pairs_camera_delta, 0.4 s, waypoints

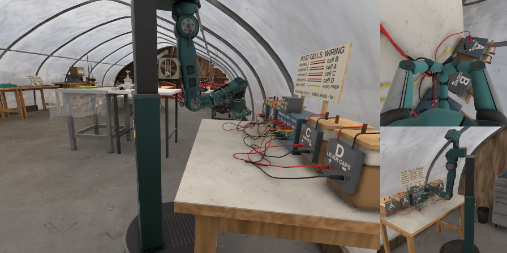R 333 -72 1181, 53 44 73, 72 -69 -11, 1, tips 0 -11 137, 6 3 134, -8 5 138. Base. Camera 327, 2 -97 -25

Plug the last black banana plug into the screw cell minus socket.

position x=+35 y=-1 z=-7 rotation rx=+1.7 ry=+23.6 rz=+20.3 grip=-1 thumb thumb_x=+0 thumb_y=+9 thumb_z=-6 index index_x=-7 index_y=-4 index_z=-5 middle middle_x=+13 middle_y=-7 middle_z=-10 | base forward=+0 left=+0 turn_left=+0.0
